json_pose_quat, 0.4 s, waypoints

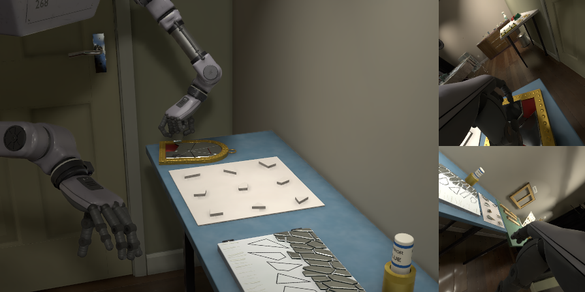R 331 -243 971, 25 -33 -91, 96 -1 27, 96, tips 15 -12 123, 26 105 124, 5 106 125, -16 106 122, -40 102 103. L 12 543 847, 0 -1 -100, 58 81 -1, 21, tips 15 -22 109, 23 -70 110, 5 -44 63, -12 -42 56, -28 -40 51. Base. Camera 906 -954 1539, -41 83 -38, 90 45 -1
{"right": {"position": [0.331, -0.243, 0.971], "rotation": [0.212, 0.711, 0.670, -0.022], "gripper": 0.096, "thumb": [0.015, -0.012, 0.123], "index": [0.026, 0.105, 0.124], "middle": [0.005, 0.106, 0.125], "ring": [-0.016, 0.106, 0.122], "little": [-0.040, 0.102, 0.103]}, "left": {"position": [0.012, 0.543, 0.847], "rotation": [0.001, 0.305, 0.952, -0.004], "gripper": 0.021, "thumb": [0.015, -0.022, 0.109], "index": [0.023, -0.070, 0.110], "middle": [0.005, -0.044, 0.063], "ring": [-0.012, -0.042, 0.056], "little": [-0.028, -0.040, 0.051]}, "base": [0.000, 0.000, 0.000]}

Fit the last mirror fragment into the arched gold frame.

{"right": {"position": [0.331, -0.243, 0.972]}, "left": {"position": [-0.011, 0.546, 0.824], "rotation": [-0.003, 0.359, 0.933, -0.004], "gripper": 0.006, "thumb": [0.018, -0.039, 0.102], "index": [0.022, -0.053, 0.102], "middle": [0.005, -0.045, 0.063], "little": [-0.027, -0.040, 0.051]}}
